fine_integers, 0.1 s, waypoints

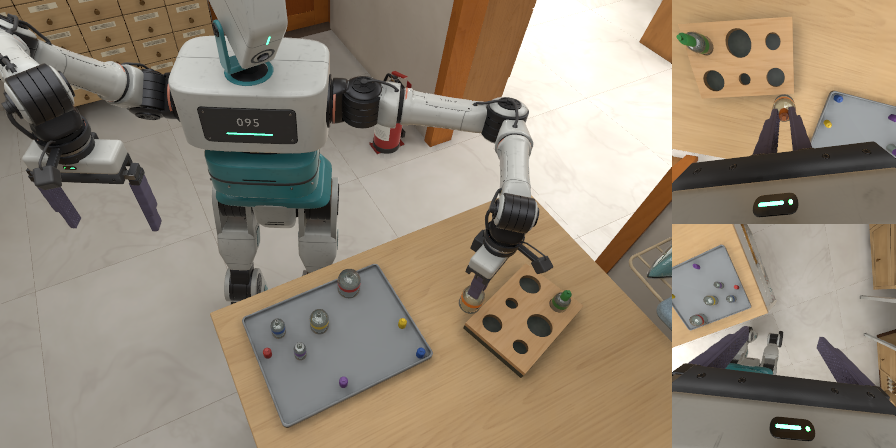R 439 -178 1230, 0 0 -100, 0 -100 0, 128. L 394 503 975, 0 0 -100, 77 -64 0, 18. Base. Camera 918 208 1871, -61 -2 -80, -4 100 1
43908,-17848,122989,-31404,-5,2,12800,39353,50270,97483,28441,13310,18,1803,0,0,0

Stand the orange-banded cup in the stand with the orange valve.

43912,-17832,122981,-31414,-5,-2,12800,34889,59682,97390,28481,13349,30,0,-14,0,2
